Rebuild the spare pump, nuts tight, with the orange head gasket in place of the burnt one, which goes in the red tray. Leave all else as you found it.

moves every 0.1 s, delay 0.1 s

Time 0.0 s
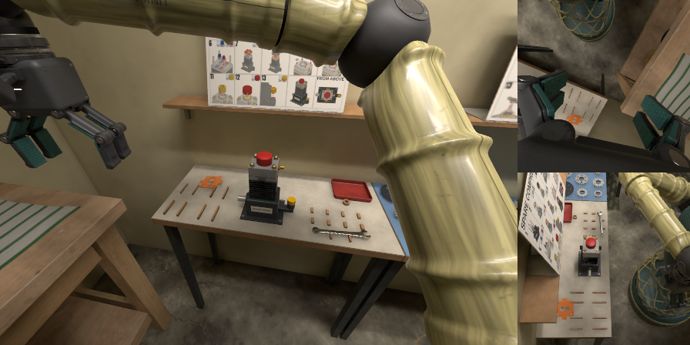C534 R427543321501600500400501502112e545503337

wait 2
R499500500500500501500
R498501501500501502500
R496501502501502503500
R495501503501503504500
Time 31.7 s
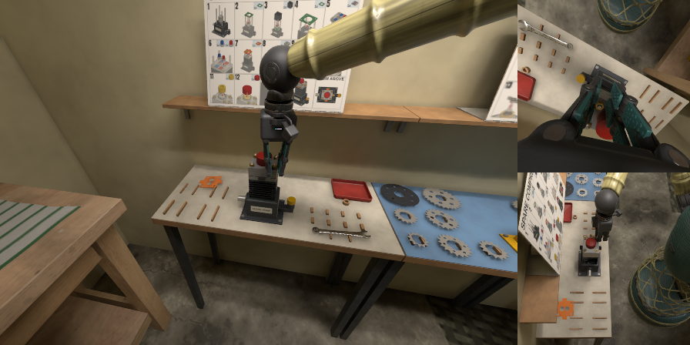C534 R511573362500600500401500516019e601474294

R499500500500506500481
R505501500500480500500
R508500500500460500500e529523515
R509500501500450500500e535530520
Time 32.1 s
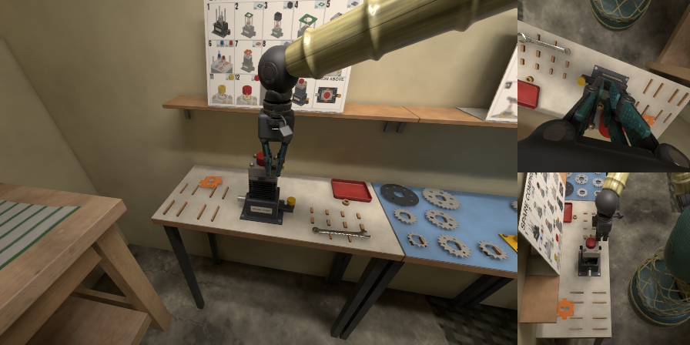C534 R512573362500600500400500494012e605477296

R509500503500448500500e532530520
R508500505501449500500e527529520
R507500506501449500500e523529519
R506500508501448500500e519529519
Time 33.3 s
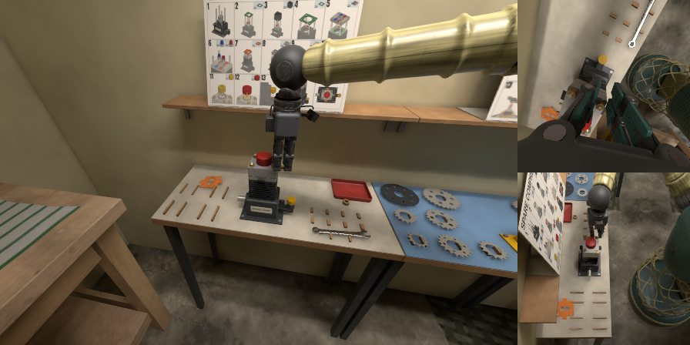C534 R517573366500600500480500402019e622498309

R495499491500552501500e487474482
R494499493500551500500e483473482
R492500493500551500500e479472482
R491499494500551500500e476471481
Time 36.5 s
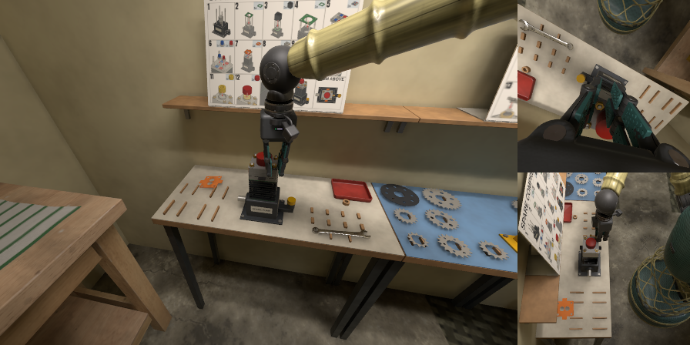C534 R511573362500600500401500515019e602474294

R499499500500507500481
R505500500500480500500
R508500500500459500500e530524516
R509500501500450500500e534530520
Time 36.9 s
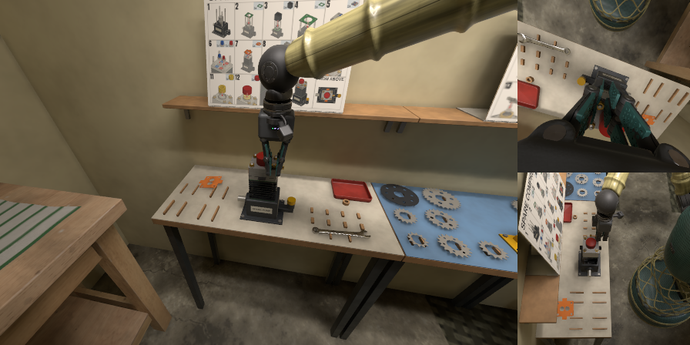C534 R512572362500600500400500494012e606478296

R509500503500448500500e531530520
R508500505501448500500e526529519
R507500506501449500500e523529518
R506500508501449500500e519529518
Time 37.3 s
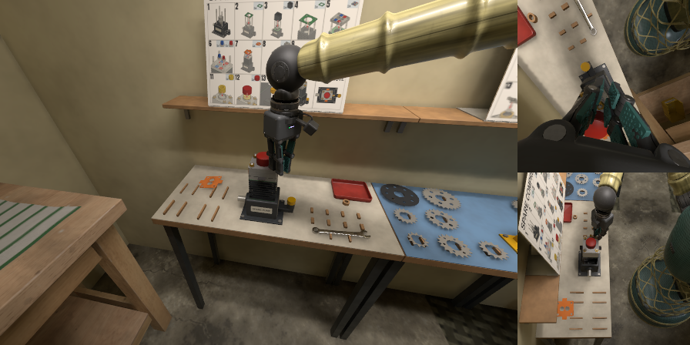C534 R516572364500600500433500426012e618490304

R504500509501449499500e515527518
R502500509501449499500e512526518
R501500509501452500500e509523516
R500500506501471500500e505514510
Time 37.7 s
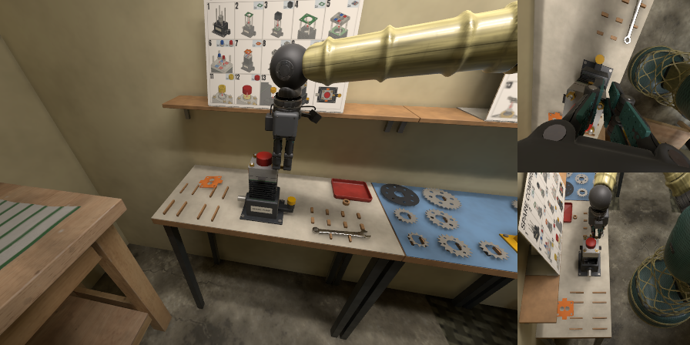C534 R517572367500600500501500400012e623501312

R500500502501490500500
hold
hold
hold
R500500499500503500510
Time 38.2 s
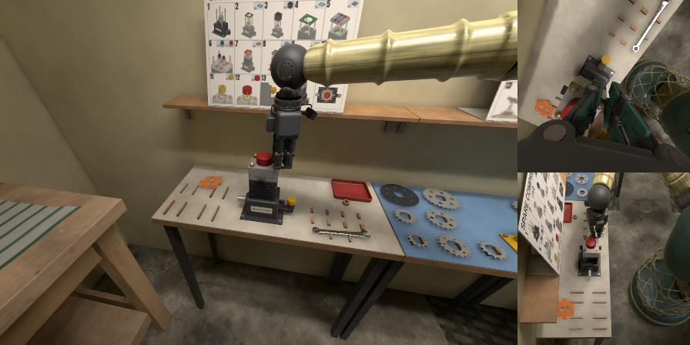C534 R517572368500600500510500401012e624503313

R500500496500521500507
R499500492500541500500e492480486
R496499490500549500500e489475483
R495499491499550500500e486474483
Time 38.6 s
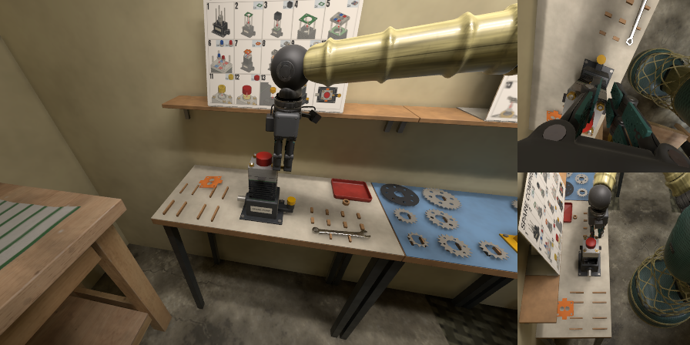C534 R517573366500600501470501405019e621496308

R494500492499551500500e483473483
R493500493500551500500e480472482
R491499495500551500500e477472482
R490499497500551501500e473472482
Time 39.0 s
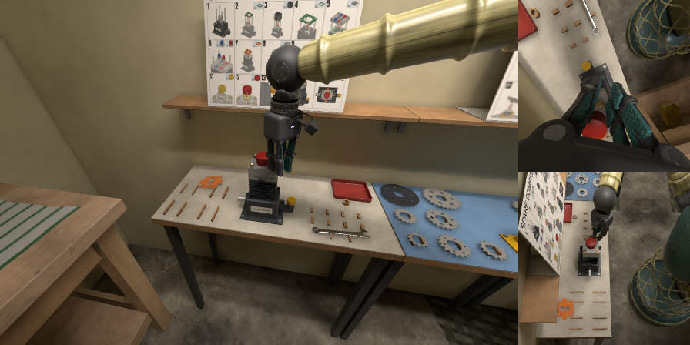C534 R514573362500600501412501452019e612484300

R490500499500551501500e470472482
R491499499500547500500e469474483
R494499500500529500500e480484489
R498500500500507500481
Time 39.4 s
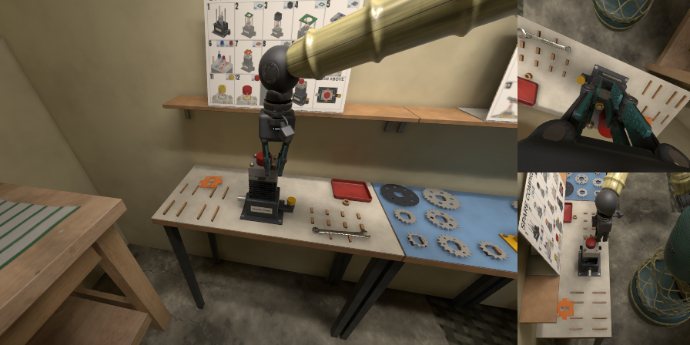C534 R511572362501600501402501521019e601474294

R504500500500482500500
R508499500500463500500e527521513
R508498501500455500500e531527517
R508497502500454500500e529527517
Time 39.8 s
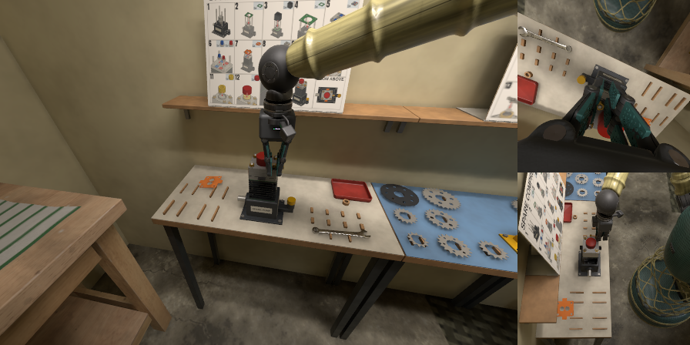C534 R512572362500600500401500488012e609480298

R508497504500454500500e525526517
R507497505501454500500e522525516
R506496506501454500500e519524515
R505496506501457500500e515522513
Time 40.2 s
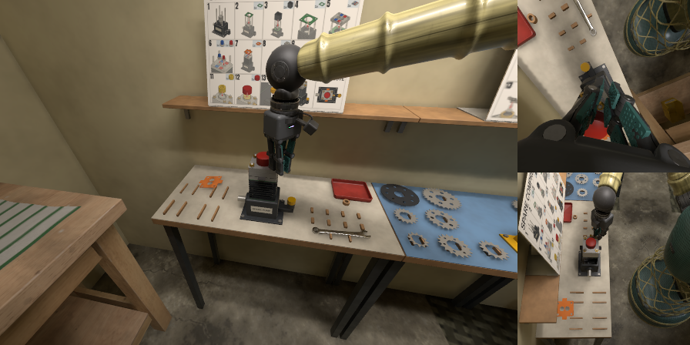C534 R516573363500600500431500427012e619492306

R502496504501474500500e509514507
R500496501501491500500e503504501
R500496500
hold
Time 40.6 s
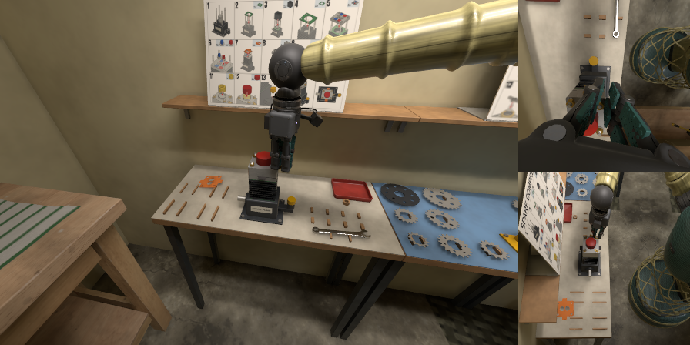C534 R517572365501600500458500409012e621495308

hold
R500498500
R499499499501504501510
R498500497501520501507
R496501494500536500500e489481488
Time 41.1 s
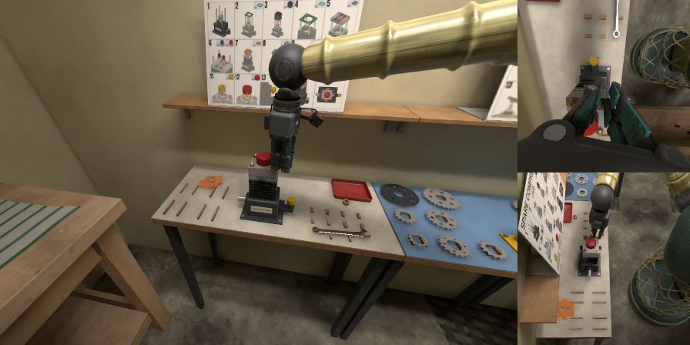C534 R516572365500600500453500412021e620493306

R493501493499544500500e484478487
R492500495500545500500e481476485
R492499496500545500500e478475484
R491499496500546501500e476474483
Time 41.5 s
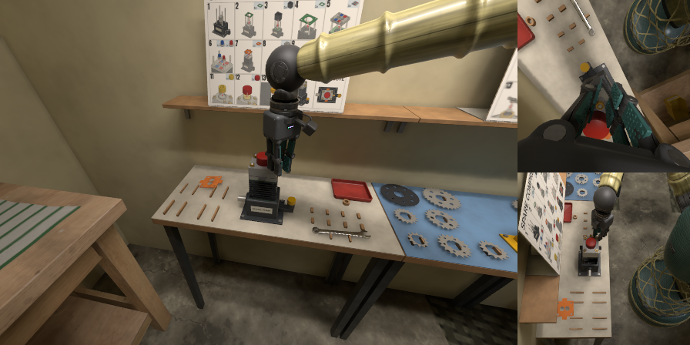C534 R514572362500600500409501459019e612483300

R490500498500546501500e473475483
R492500500500542500500e472477485
R495499501500526500500
R499499500500506500481
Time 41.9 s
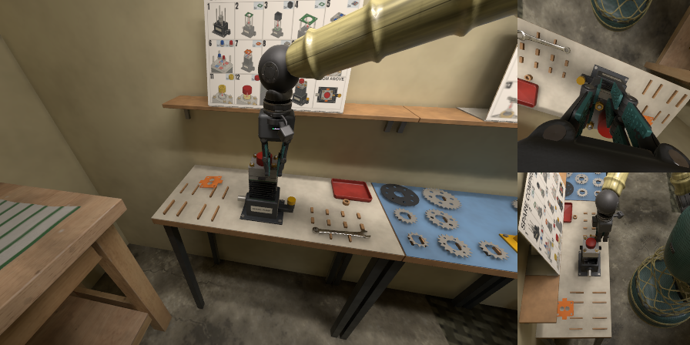C534 R511572362501600501402500521019e601474294

R503499500500485500500
R506499500500469500500e522518511
R507498500500462500500e526522514
R507497501500461500500e525522514
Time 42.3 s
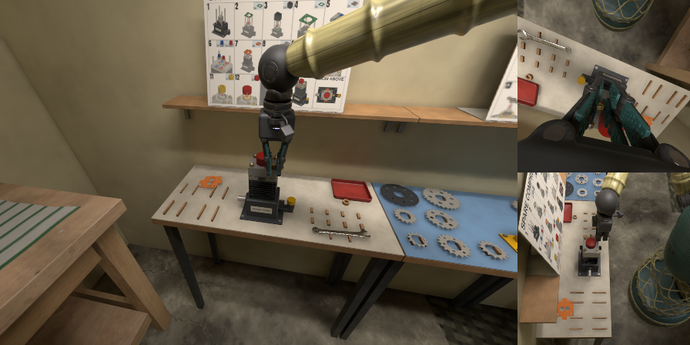C534 R512572362500600500400500494013e608479298

R507497502500461500500e522522514
R506496503501464500500e519520512
R503496502501478500500
hold
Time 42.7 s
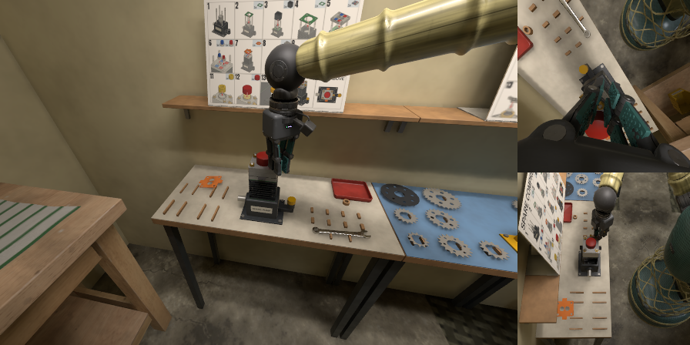C534 R515572363500600500418500443012e616488303

R500496500501499500500
hold
hold
R499498500
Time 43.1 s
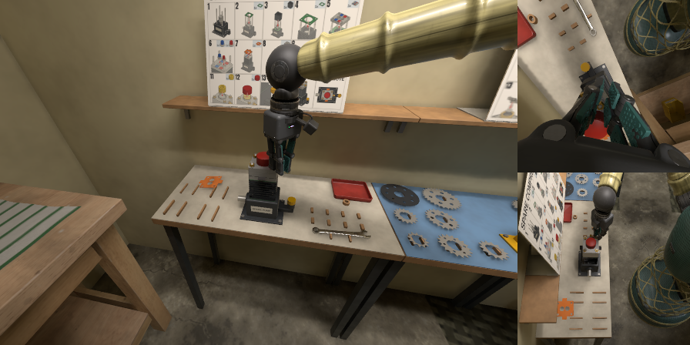C534 R515572363500600500419500441012e616488303

R499500500501503500510
R497500498501517500507
R494500497500531501500e486484489
R492500496500537501500e482482488
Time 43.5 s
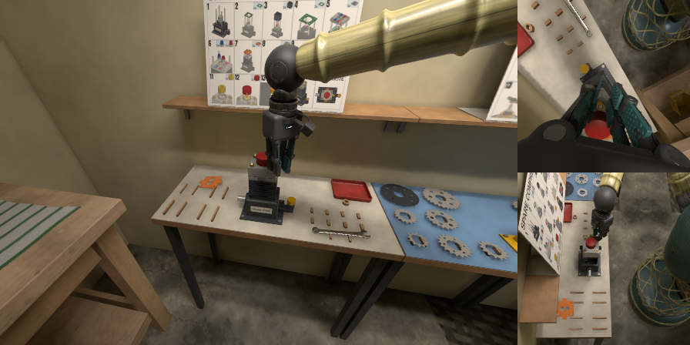C534 R514572362500600500407500462019e613484300

R492501498500538500500e479480487
R493500500500539500500e476479486
R493499500500536500500e477480486
R495499500500522500500
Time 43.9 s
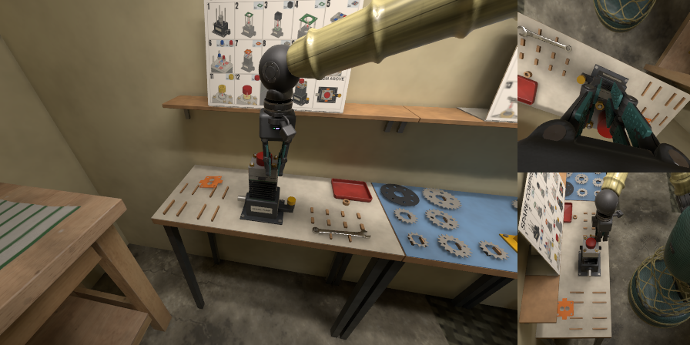C534 R511572362500600500402500518019e603475295

R499500500500505500481
R503500500500485500500
R506499499500469500500
R507498500500462500500e527522514
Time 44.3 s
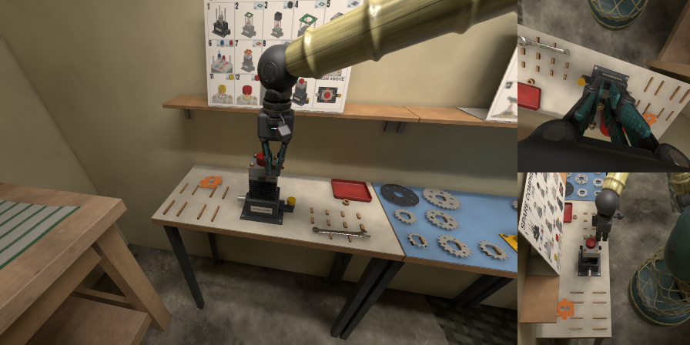C534 R512572362500600500400500501012e605477296

R507497501500461500500e527524515
R507498502500461500500e523523515
R506499503500464500500e518520513
R503499502500478500500e510512508
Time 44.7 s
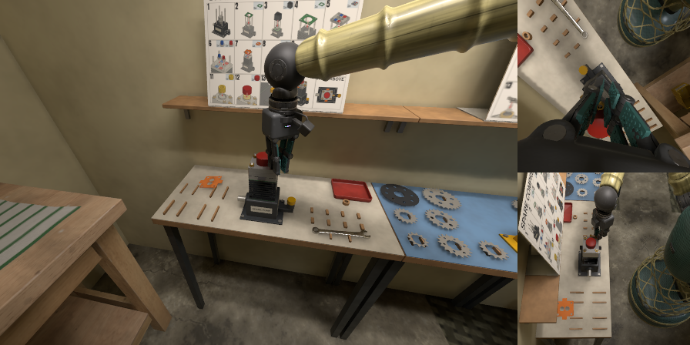C534 R515572363500600500415500447012e615487302

hold
hold
hold
R500492500
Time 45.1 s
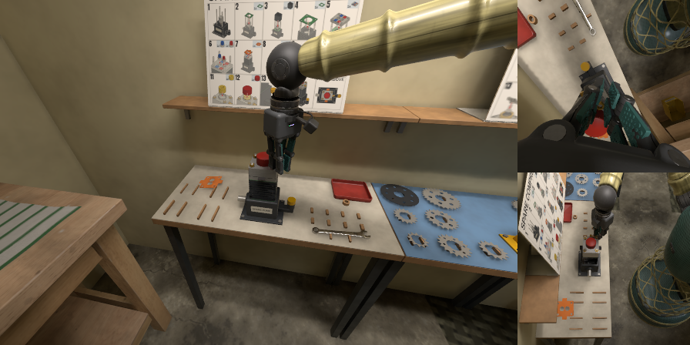C534 R515571363500600500419500442012e616488303

R503485500500499500500
R518493498500498500500e516505491
R534508498500496500500e530514490
R543522501500495500500e535521491
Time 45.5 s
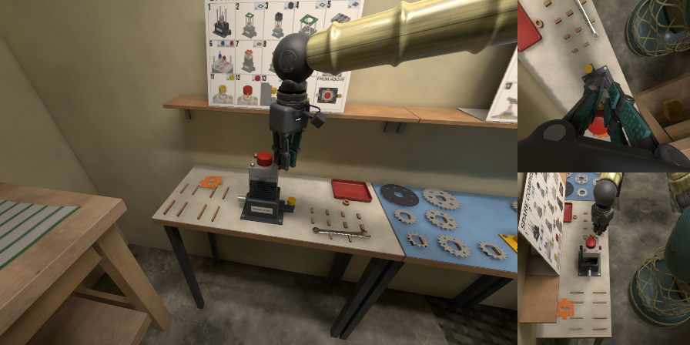C534 R523570362500600500421500439012e623490299

R542531504500495499500e533523494
R538536505500495499500e530524496
R537537506500495499500e528524497
R537539506501495499500e527525497
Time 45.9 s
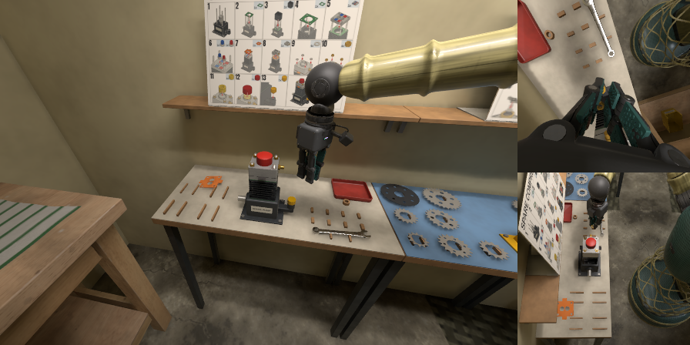C534 R540584364500600500426500433012e637501297

R536538506501495500500e526525496
R536538506500496500500e525526496
R536538506500496499500e523526496
R534538506500495499500e521525495
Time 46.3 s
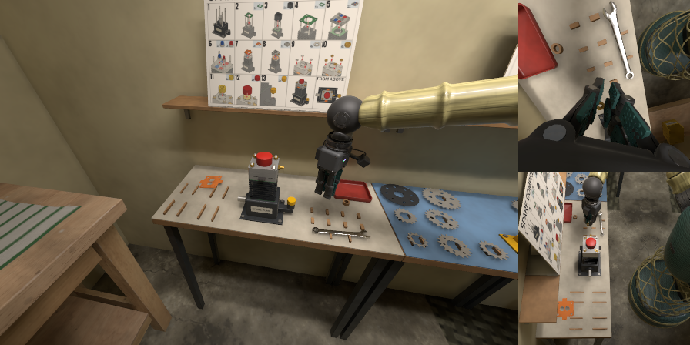C534 R556602367500600500431500428012e648512296

R530535505501496500500e518523495
R519530503501497500500e512517499
R508523501e504510503
R502512500500500499500e500504503
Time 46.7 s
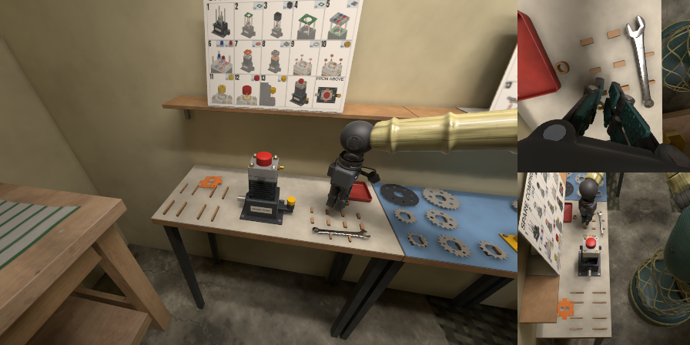C534 R565615368499600500434500424012e653520295

R500503500
hold
hold
hold
hold
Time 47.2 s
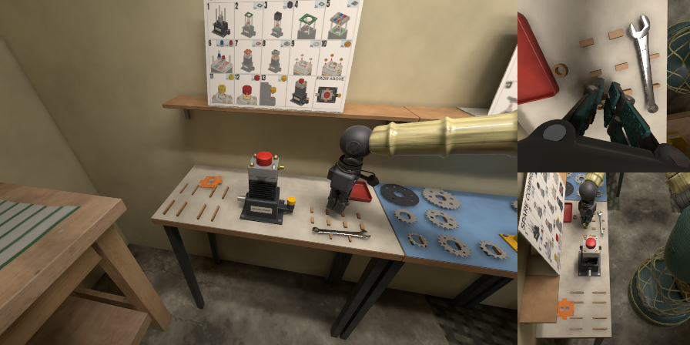C534 R565616368500600500434500425012e653520295

hold
R499499500
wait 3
R498507498
R497514497
R498515498
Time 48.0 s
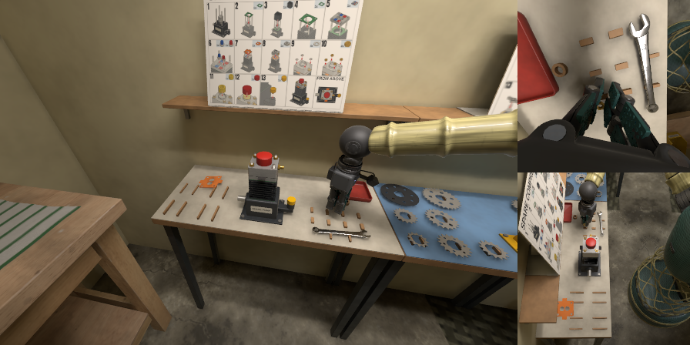C534 R565618368500600500434500425012e653521296

R499511499
R499506499
R499502499500500500510
R499500500500500500509
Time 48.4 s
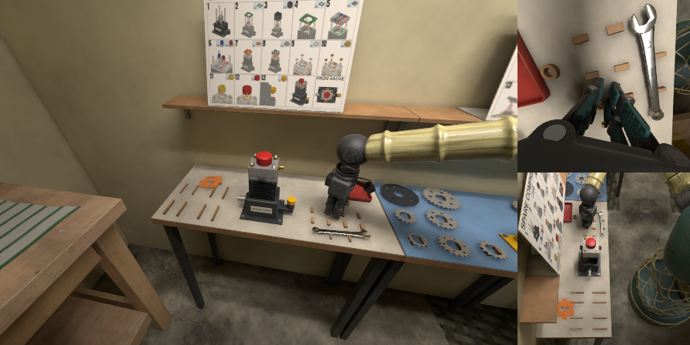C534 R564622368500600500434500425012e653521297

R500500500
hold
hold
hold
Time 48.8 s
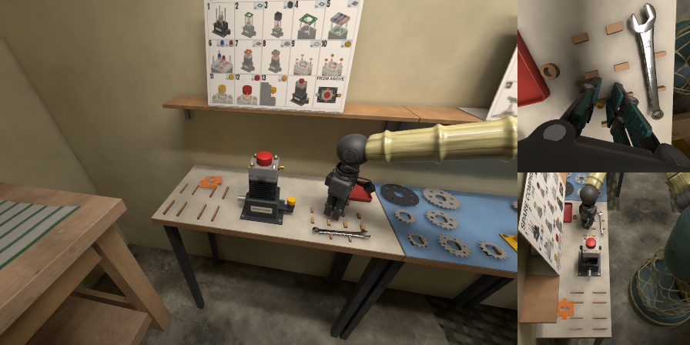C534 R564621368500600500434500425021e653521297

R500490500
R499478500500500500503e501495494
R491465501500504500500e496488495
R482457502500510500506e487479499
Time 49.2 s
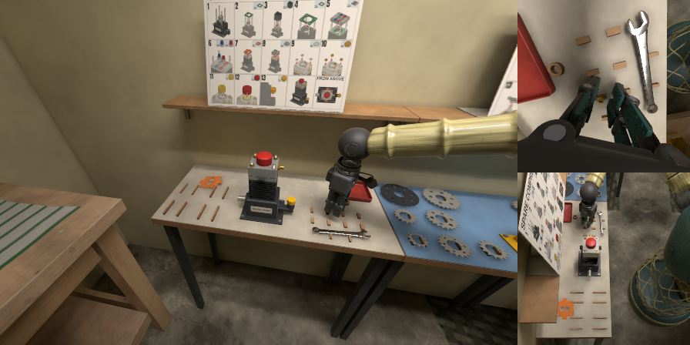C534 R563613368500600500432500426024e652518295

R474454504499514500500e479472503
R470454505499516500506e475470505
R469456506500516500500e473471505
R469456506500516500505e472472504
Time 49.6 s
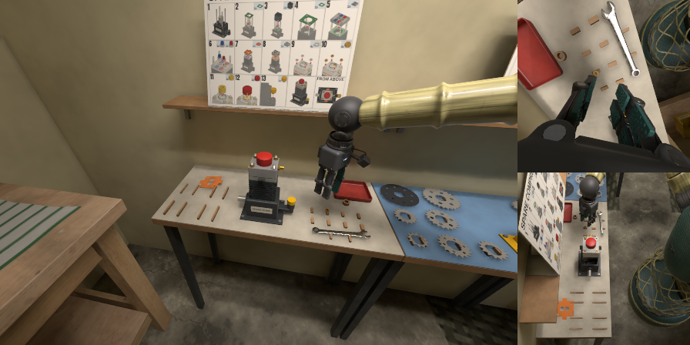C534 R551593370500600500417500444036e642506297

R469457506500517500500e471472503
R467457506500517501506e469472503
R465459507500517501500e467473504
R464462509500518500506e463474505
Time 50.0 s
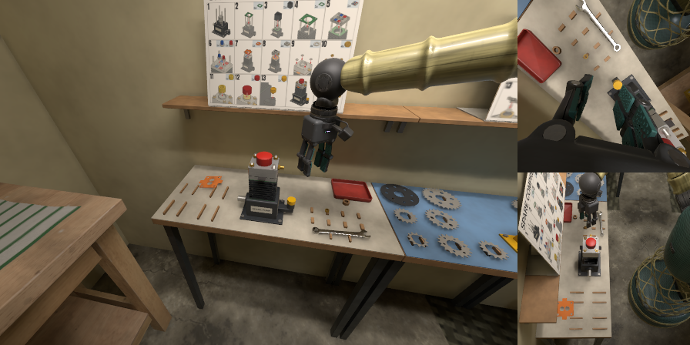C534 R537575373500600500406500467047e629494298

R460466512500518500500e459475508
R457471514500518500505e456477510
R455481518500518501500e453481514
R453490520500518501507e451486518
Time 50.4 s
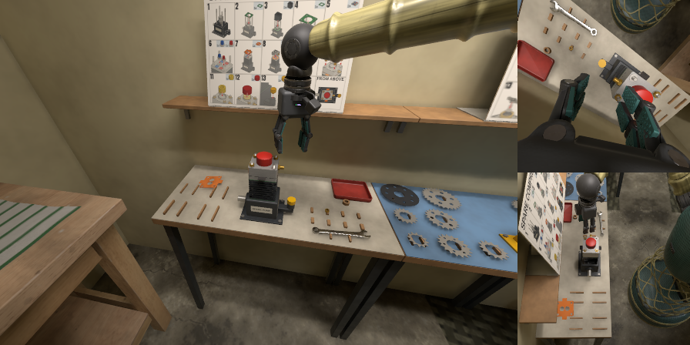C534 R519562379500600500400500494058e609483303

R453497522500517500500e450490520
R456502521500515500500e453495519
R469509515500511501500e468499514
R484514508501506501500e484502509
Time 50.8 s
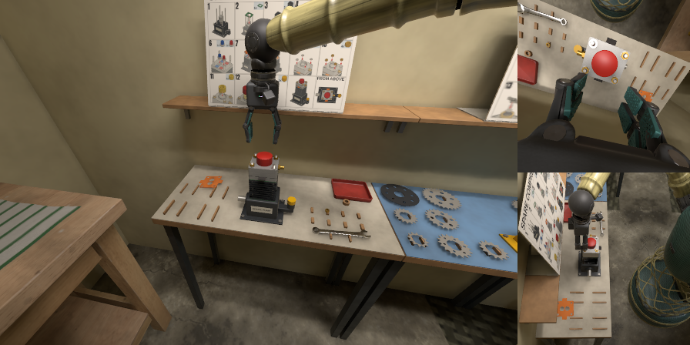C534 R501563388501600499401501517065e590480310

R495510503
hold
hold
hold
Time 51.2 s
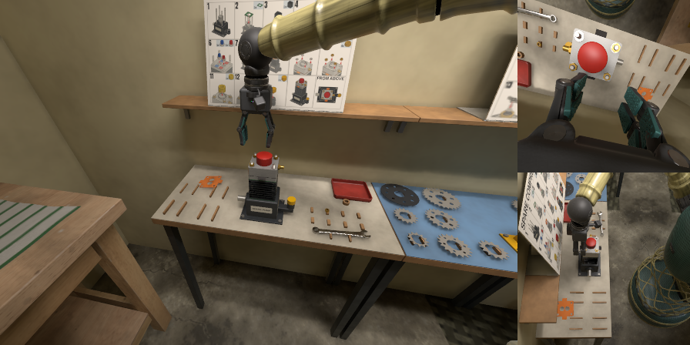C534 R499565388500600500402500518065e588481311

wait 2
R500500500
hold
R501501500
hold
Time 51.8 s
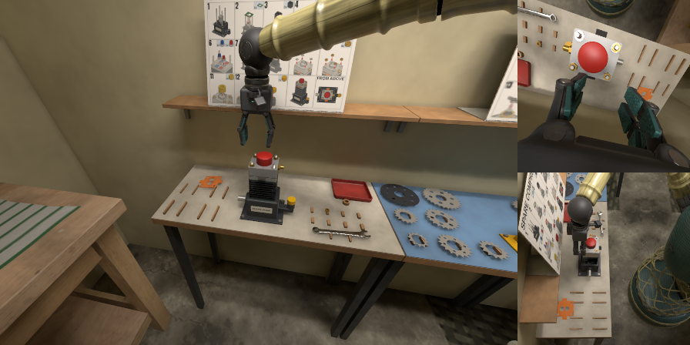C534 R500565389500600500402500518065e589481311

hold
hold
R499508500499500500460
R500516500499501500460
R500518500500501500460
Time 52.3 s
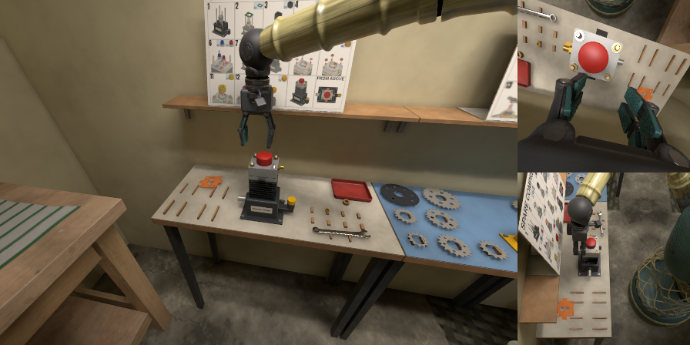C534 R500568389500600500402500518059e588482313

R499516499500500500469
R499509500
R500503500500500500475
hold
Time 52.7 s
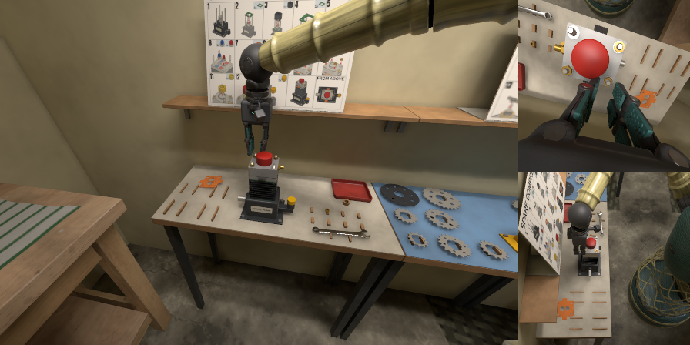C534 R500573389500600500402500519025e588482313

hold
hold
R500499500500496500500e504503503
R497499500500479500500e509511510
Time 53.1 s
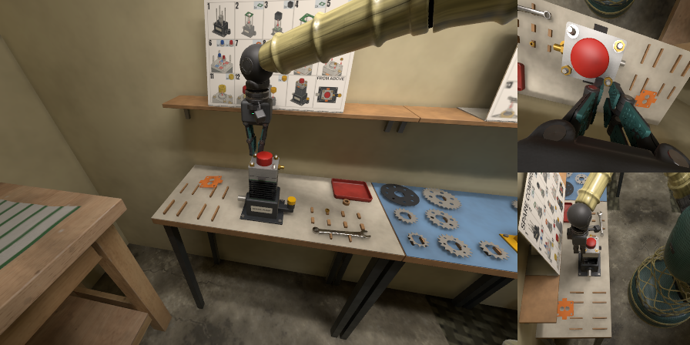C534 R499573389500600500402500518012e589483314

R493499499500461500500
R492499498500452500500e513522518
R492499496500450500500e514524519
R493499495500450501500e514523517
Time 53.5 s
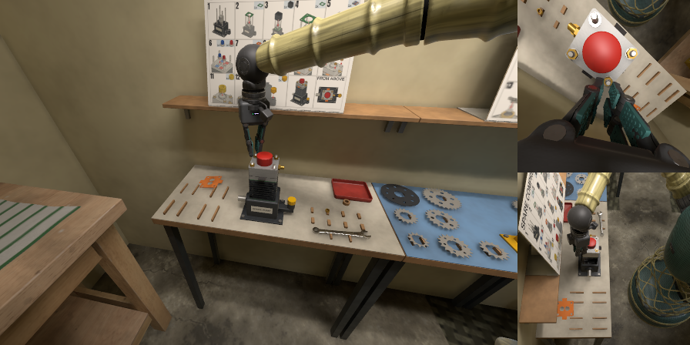C534 R496573388501600500407501462012e593491321

R495499493500450501500e514522515
R496500492500451500500e513521514
R498500492500451500500e512521513
R500500491500450500500e513521512
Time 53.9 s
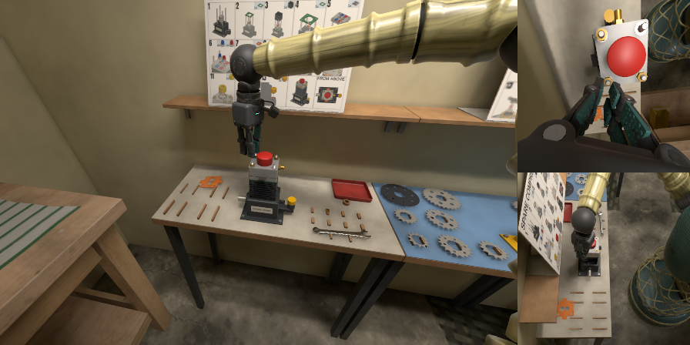C534 R493573385500600500458501409012e598500327

R501500492500454500500e512519510
R503500495499472500500e507512506
R503500499499493500510e502504501
R503500504499519499507
